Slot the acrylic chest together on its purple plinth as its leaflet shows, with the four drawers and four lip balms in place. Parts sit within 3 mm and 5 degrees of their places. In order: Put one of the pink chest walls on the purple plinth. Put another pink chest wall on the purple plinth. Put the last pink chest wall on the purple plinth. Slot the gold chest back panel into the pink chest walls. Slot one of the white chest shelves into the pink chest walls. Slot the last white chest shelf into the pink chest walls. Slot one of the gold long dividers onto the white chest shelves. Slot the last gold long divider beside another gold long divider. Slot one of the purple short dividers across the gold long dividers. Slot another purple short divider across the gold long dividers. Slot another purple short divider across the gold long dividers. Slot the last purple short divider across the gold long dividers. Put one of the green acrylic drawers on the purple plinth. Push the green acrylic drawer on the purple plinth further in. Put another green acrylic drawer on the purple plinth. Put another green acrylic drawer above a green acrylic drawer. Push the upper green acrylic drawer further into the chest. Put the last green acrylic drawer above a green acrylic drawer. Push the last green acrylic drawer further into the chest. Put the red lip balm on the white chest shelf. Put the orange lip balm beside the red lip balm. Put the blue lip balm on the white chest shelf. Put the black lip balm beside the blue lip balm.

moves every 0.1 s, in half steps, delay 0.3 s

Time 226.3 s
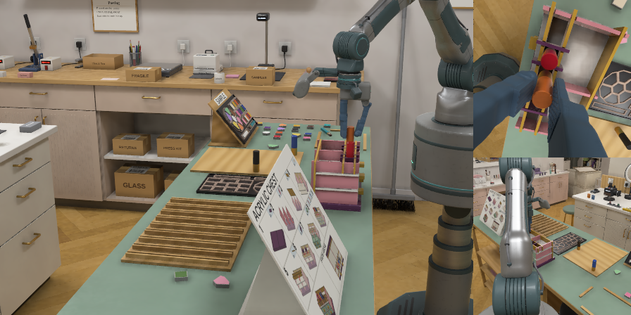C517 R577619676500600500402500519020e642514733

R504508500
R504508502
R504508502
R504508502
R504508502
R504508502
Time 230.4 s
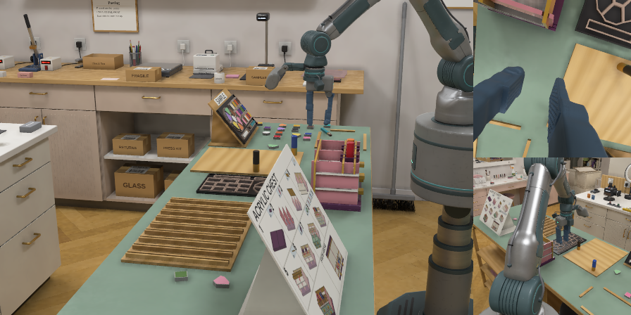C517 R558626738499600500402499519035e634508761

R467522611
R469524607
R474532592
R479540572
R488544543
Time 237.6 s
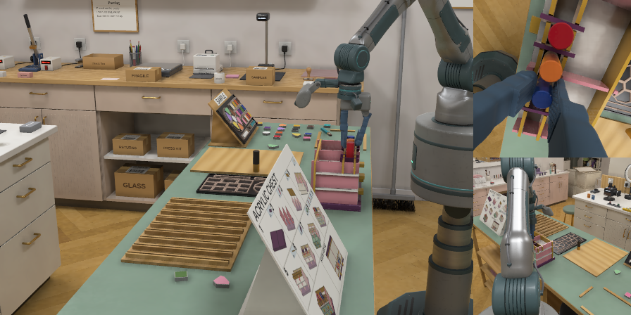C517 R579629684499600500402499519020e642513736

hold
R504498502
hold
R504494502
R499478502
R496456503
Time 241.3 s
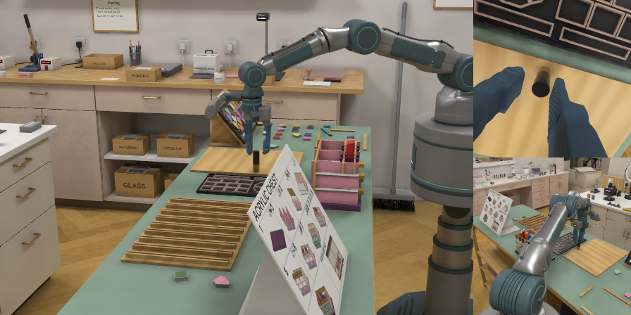C517 R511650731500600501402500520035e600557754

hold
hold
R504496502500500500482
hold
hold
hold
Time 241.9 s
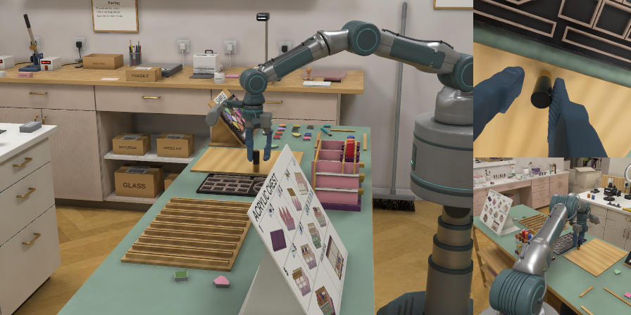C517 R512654731500600500402500519035e599558754

hold
hold
R504482500500500500495
R504456500
R513426495
R528404489
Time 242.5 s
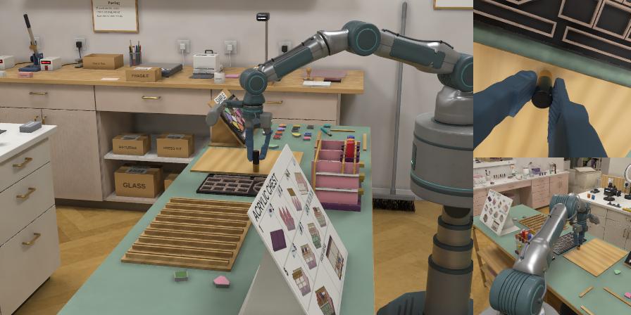C517 R512654731500600501402500519020e599557754

R546400478
R565410467
R580432458
R592450451
R597462449
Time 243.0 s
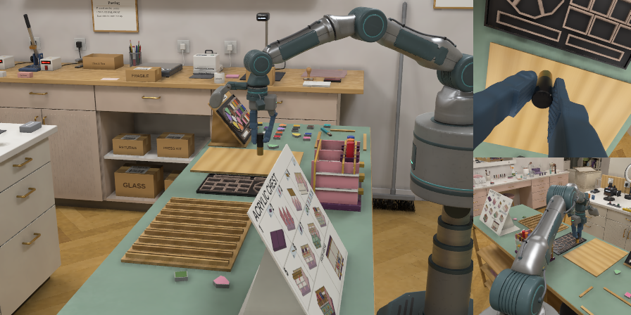C517 R518634727499600501402499519020e608540752

R600468448
R598468447
R598470447
R600468448
R601470446
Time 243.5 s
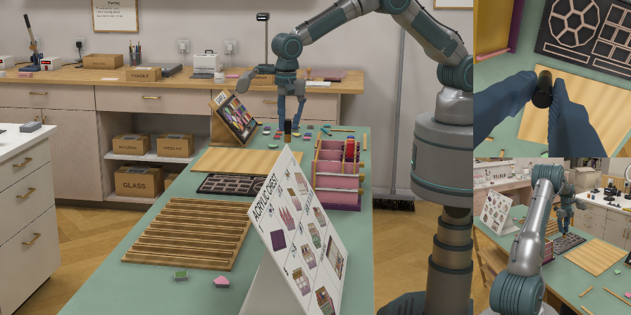C517 R544623713499600501402499519020e625521748

R599468445
R598470447
R591478453
R580492458
R559510468
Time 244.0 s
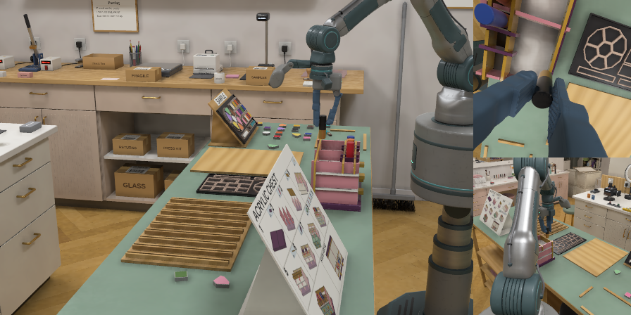C517 R568616698499600501402499519020e641509745

R533526482
R513528495
hold
R504500502
hold
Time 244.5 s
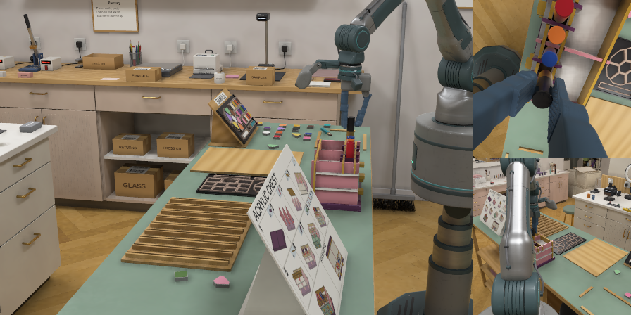C517 R581619691500600501402500519020e646507742

hold
R502500501
R502504501497500501500
R504506500
R504508500497500501500
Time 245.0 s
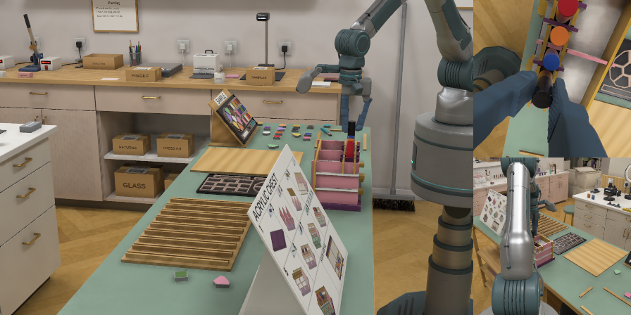C517 R581619691500600501402500519020e646507742

R504508502
R502508501
R502508501
R502508501
R504508502
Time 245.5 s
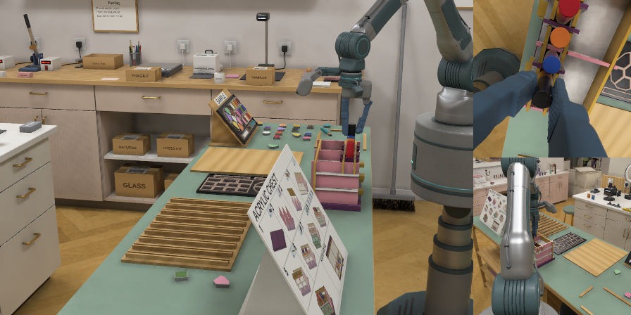C517 R581622691499600499402500519020e645508742

R504508502
R504508502
R502508501
R502508501
R504508502
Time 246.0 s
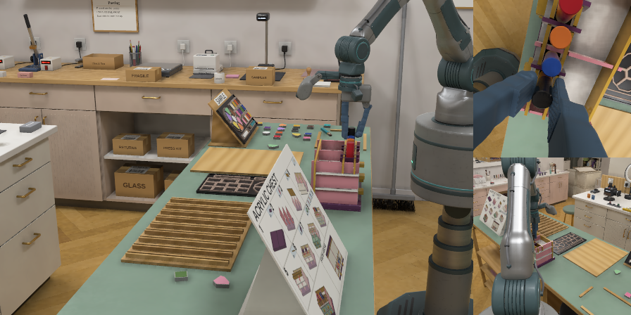C517 R581625691499600499402499519020e644509741

R503508504
R504508502
R502506501
hold
hold
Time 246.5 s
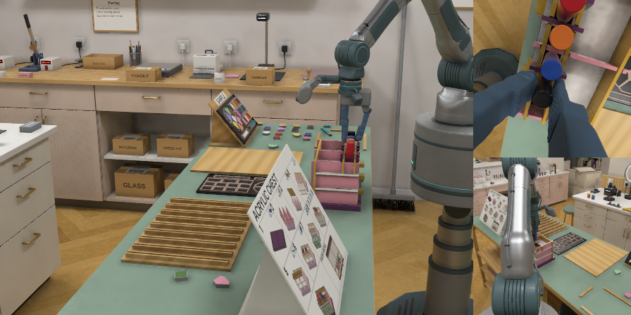C517 R581628691499600499402500519020e643510740

hold
R504498502500500500511
hold
hold
hold
R501486503
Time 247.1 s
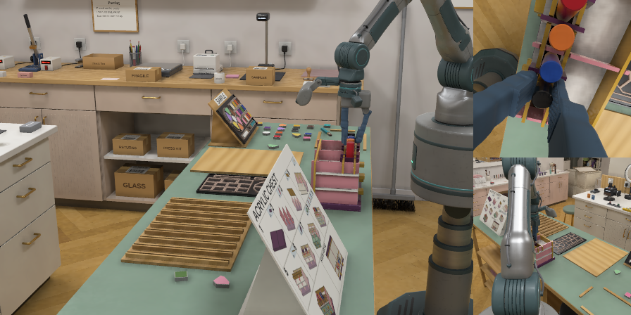C517 R581629691499600499402500519031e643510740

R498468504
R498444504
R503426504
R516416512500500500540
R536416526500500500540
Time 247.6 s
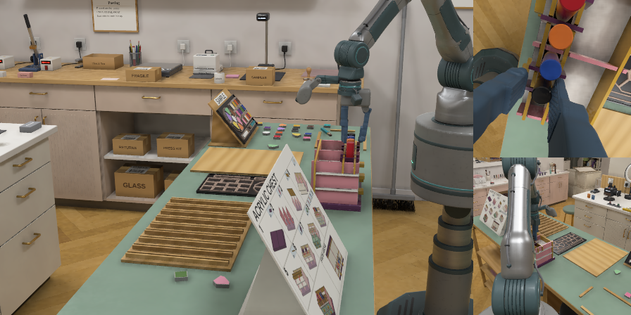C517 R580625691499600499402500519031e645508741

R558424541500500500540
R570436549500500500540
R572448550500500500522
R564458546
R553464537
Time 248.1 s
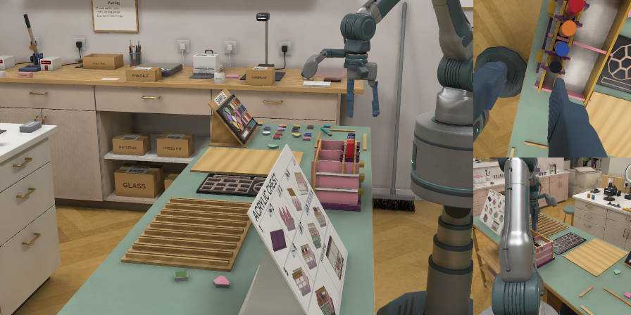C517 R590604698499600498402499519071e658498752

R542472529
R528482520
hold
R505496503
hold
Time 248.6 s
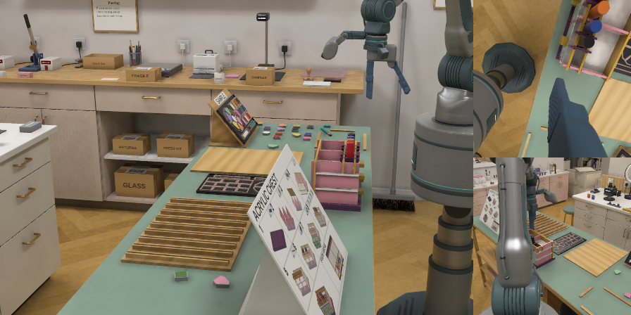C517 R602597707499600498402499519090e671492761

hold
hold
hold
hold
hold
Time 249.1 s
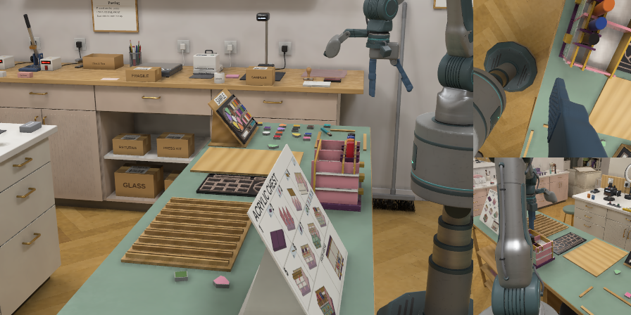C517 R603596707499600499402499519090e671492761

hold
hold
hold
hold
hold
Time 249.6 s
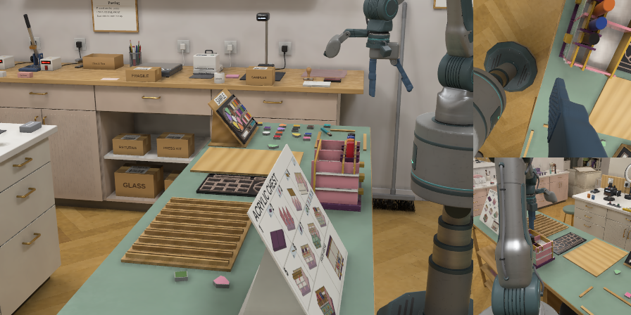C517 R603596707499600499402499519090e671492761

hold
hold
hold
hold
hold
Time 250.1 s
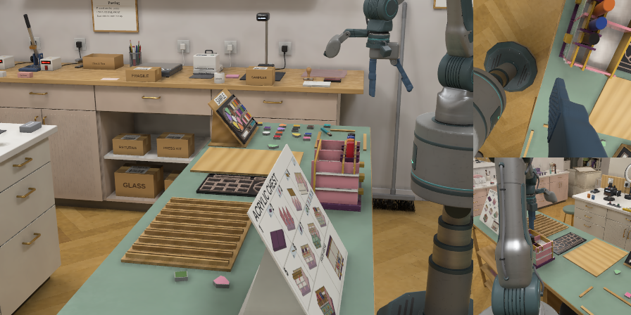C517 R603596707499600499402499519090e671492761

done
